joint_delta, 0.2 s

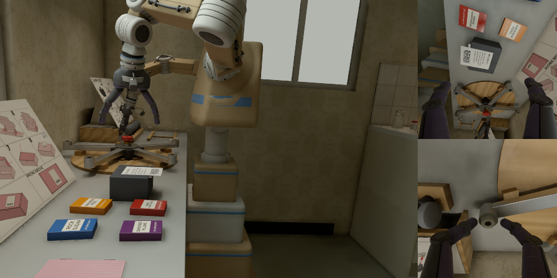R joints 99 38 -114 96 -61 -8 57, 471 -288 858, 25 1 -97, -1 100 1, 40, tips 0 -25 146, 0 31 148. L joints 158 79 -137 123 -85 29 -30, 290 393 1018, 9 -30 -95, 96 28 0, 126, tips 0 75 146, 0 -74 147. Torso joints 490. Base. Camera 131 1176 1125, -8 -98 -19, -100 7 6

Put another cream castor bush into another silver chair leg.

R501500500502499499501495t500500500i500495499 L501501500501499500500500 B500500500
